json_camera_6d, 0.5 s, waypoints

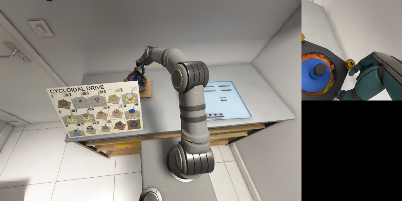R -67 -198 799, 0 55 84, -60 -67 44, 23, tips 13 13 104, 13 62 105, 5 36 62. Base. Head -6 57. Camera 690, 0 -55 -83
{"arm": {"position": [-0.067, -0.198, 0.799], "rotation": [-0.801, 0.500, -0.331, -0.599, -0.672, 0.436], "gripper": 0.023, "thumb": [0.013, 0.013, 0.104], "index": [0.013, 0.062, 0.105], "middle": [0.005, 0.036, 0.062]}, "base": [0.000, 0.000, 0.000], "head": [-0.103, 0.987]}

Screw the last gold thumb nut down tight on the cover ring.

{"arm": {"position": [-0.088, -0.189, 0.793], "rotation": [-0.800, 0.500, -0.331, -0.599, -0.670, 0.438], "gripper": 0.025, "thumb": [0.013, 0.013, 0.104], "index": [0.013, 0.066, 0.105], "middle": [0.005, 0.036, 0.062]}, "base": [0.000, 0.000, 0.000], "head": [-0.103, 0.987]}
